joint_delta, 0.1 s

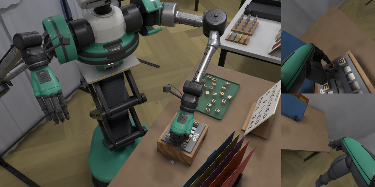R joints 23 71 24 139 80 -106 41, 352 -302 365, 0 0 -100, 100 0 0, 96, tips 15 -12 123, 21 106 124, 4 106 125, -13 107 122, -28 104 102. L joints 96 44 -108 101 86 -34 -1, 509 63 107, 3 0 -100, -53 85 -2, 13, tips 16 -27 124, 16 -65 125, 7 -45 64, -10 -42 58, -22 -41 52. Torso joints 270. Base. Camera 983 -316 954, -64 31 -70, 48 88 -5

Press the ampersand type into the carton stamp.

R500500500499499500499500t500500500i500500500m500500500r500500500 L514490510489540454470502t500500500i500498500m500500505r500501505l501501504
